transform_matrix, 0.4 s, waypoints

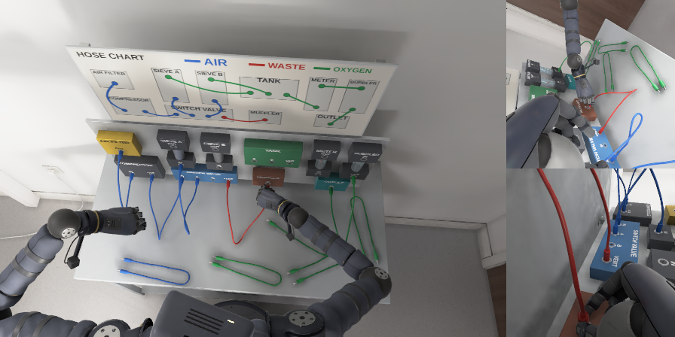R 592 -186 98, 80 -6 -60, 9 100 1, 2, tips 15 33 124, 16 55 125, 7 45 63, -10 43 56, -22 42 51. L 405 227 372, 42 -7 -91, 17 99 0, 19, tips 16 -23 125, 15 -71 126, 6 -44 74, -10 -40 66, -22 -39 60. Base. Camera 69 -112 1442, 42 -2 -91, -5 -100 -1
right matrix: -0.598 0.088 0.796 0.592 0.060 0.996 -0.065 -0.186 -0.799 0.009 -0.601 0.098; gripper: 0.002; thumb: 0.015 0.033 0.124; index: 0.016 0.055 0.125; middle: 0.007 0.045 0.063; ring: -0.010 0.043 0.056; little: -0.022 0.042 0.051
left matrix: -0.893 0.168 0.417 0.405 0.152 0.986 -0.072 0.227 -0.423 -0.001 -0.906 0.372; gripper: 0.019; thumb: 0.016 -0.023 0.125; index: 0.015 -0.071 0.126; middle: 0.006 -0.044 0.074; ring: -0.010 -0.040 0.066; little: -0.022 -0.039 0.060
base: 0.000 0.000 0.000

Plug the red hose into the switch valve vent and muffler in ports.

right matrix: -0.592 0.088 0.801 0.606 0.053 0.996 -0.071 -0.191 -0.804 0.000 -0.594 0.098; gripper: 0.000; thumb: 0.018 0.062 0.111; index: 0.022 0.026 0.110; little: -0.021 0.042 0.051
left matrix: -0.894 0.168 0.416 0.406 0.152 0.986 -0.072 0.226 -0.422 -0.001 -0.906 0.372; thumb: 0.016 -0.023 0.124; index: 0.015 -0.071 0.125; little: -0.021 -0.039 0.060
